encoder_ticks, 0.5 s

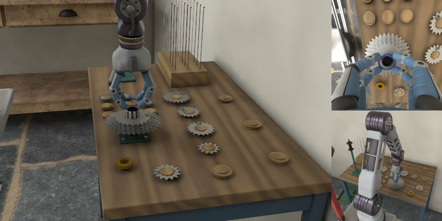R joints 2 22 128 10 31 -9, 726 7 105, -1 9 -100, 100 -3 -1, 26, tips 19 -21 146, 18 22 146, -18 20 146, -18 -20 146. Torso joints 320. Base. Camera 599 -937 519, 20 88 -42, 98 -22 1
2072,2296,3504,2163,2404,1948,26,19,-21,146,18,22,146,-18,20,146,-18,-20,146,320,0,0,2048

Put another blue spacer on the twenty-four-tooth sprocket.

2082,2316,3506,2176,2385,1923,12,18,-17,145,18,18,145,-18,16,145,-18,-16,146,320,0,0,2048
